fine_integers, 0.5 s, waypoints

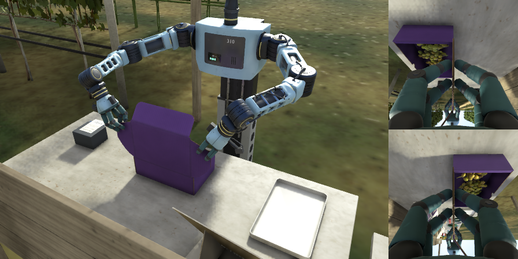R 597 -224 228, 0 53 -85, -100 -1 0, 0, tips 19 -8 132, 19 9 132, -19 9 132, -19 -8 132. L 592 153 226, 1 -53 -85, 100 2 1, 2, tips 19 9 131, 19 -9 131, -19 -9 131, -19 9 131. Base. Camera 1341 543 856, -73 -42 -53, -49 87 -1
59679,-22421,22809,-19122,18953,5444,33,1884,-767,13166,1857,887,13175,-1857,894,13167,-1857,-824,13161,59240,15283,22644,18860,19175,-5347,202,1879,887,13103,1857,-935,13109,-1857,-949,13109,-1857,923,13127,0,0,0

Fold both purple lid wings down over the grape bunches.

56894,-21758,22688,-12092,23234,3343,0,1882,767,12307,1857,-1332,12005,-1857,-1435,11826,-1857,1311,11997,56522,14455,22599,11839,23356,-3295,0,1874,-640,12387,1857,1169,12057,-1857,1212,12002,-1857,-1191,12073,1,-2,0
